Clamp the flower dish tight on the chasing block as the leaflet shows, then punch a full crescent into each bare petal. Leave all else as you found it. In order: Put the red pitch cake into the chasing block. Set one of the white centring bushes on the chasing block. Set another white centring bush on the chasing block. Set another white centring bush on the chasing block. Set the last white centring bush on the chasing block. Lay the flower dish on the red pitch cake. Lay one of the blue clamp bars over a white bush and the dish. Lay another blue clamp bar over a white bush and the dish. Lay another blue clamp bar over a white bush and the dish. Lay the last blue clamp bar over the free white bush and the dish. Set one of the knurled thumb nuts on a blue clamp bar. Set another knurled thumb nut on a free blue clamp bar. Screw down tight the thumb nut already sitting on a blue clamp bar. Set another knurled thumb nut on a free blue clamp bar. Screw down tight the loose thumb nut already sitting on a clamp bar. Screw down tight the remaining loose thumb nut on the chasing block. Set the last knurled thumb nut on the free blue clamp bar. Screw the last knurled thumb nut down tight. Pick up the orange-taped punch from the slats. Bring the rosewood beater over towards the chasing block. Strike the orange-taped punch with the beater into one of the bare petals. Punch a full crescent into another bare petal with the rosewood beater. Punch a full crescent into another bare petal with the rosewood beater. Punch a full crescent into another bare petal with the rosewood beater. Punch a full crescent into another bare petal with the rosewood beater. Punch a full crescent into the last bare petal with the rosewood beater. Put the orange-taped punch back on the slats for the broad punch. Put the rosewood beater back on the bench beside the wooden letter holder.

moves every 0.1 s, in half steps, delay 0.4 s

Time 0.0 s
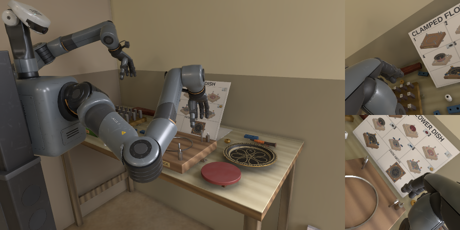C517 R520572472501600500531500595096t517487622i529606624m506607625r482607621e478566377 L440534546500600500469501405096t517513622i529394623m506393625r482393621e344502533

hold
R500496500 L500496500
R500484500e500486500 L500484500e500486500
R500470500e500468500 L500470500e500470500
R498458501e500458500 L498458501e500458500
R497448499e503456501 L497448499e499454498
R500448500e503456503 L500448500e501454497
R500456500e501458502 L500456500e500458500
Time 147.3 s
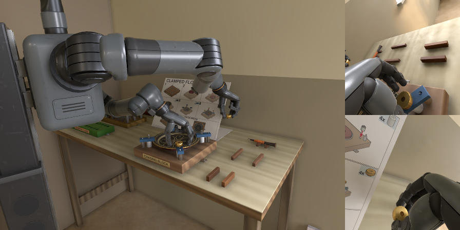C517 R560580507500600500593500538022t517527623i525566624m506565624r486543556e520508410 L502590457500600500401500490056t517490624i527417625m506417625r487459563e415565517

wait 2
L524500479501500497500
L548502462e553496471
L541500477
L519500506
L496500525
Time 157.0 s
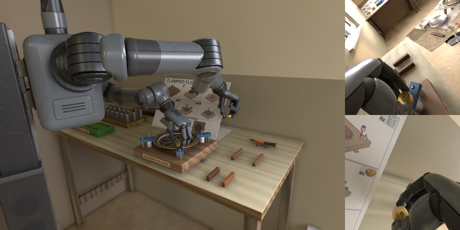C517 R561580507500600500593500538022t516527624i525566624m506565624r486543556e520508410 L502590457501600500421501561020t519472623i525435625m506438624r486457556e416551532

hold
L490500491503504501500t502472489i498520493m500511495
L487500488t507493499i500507498m500503499
L485498488t506504501i500499500m500498500
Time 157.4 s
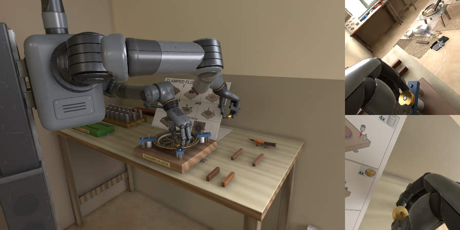C517 R561580507500600500593500538022t517527623i525566624m506565624r486543556e520508410 L503590458501600500434501575018t515472623i525433625m506440624r486457556e419546535

Lt506504501i500498500m500497500
Lt506504501i500498500m500497500
Lt504502500i500498500m500498500
Lt502504500i501495500m500495499r500501502
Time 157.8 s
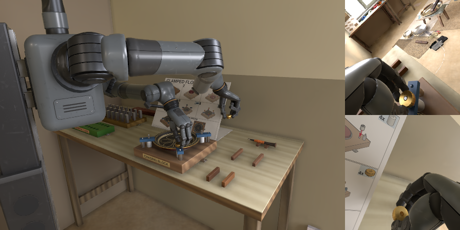C517 R561580507500600500593500538022t517527623i525566624m506565624r486543556e520508410 L503590458501600501435500576016t509470622i525434625m506441624r486457556e420546535

Lt502510500i501488499m500488499r500501505
Li501486500m500487500r500501505
Lt501505501i501485500m500491501r500501505
Li501493501m500498501r500501505
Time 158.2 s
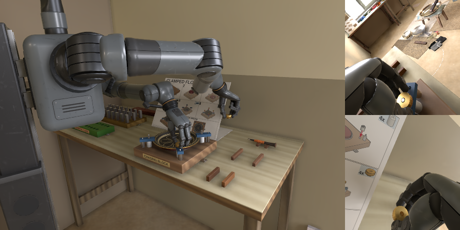C517 R561579507500600500593500538022t517527623i525566624m506565624r486543556e520508410 L502590457501600501436500577026t515475623i525432625m506434625r486457556e420546535

L500482506i500502500r500501505
L495456515t500501500m500501500
L486454539500494500500
L476468566500484500500m500499500
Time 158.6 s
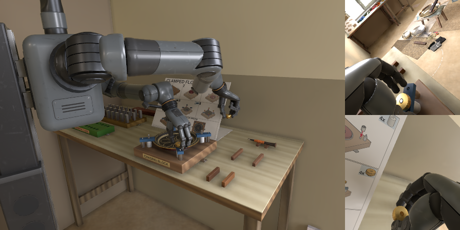C517 R560579507500600500593500538022t517527623i525566624m506565624r486543556e520508410 L501590456500600501436500577048t517484623i527418624m506421625r487459562e419546535

R479500495500486500500 L468484579500468500500
R449500488500464500500 L468492583500452500500
R428500481500448500500 L466496586501446502500
R416500477500440500500e516482442 L464498591501450502500
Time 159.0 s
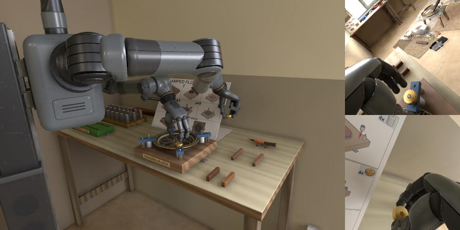C517 R561580507500600500593500538022t517527623i525566624m506565624r486543556e520508410 L499583462501600501433500574046t517485623i526421625m506422625r487459566e417543538

R409502477500434500500e512482443 L464498597502454499500
R407502477500432500500 L462500602502456499500
R405502478499432503500 L462500604500456500500
R407504477499432503500e503472471 L464498602500454500500e425448503
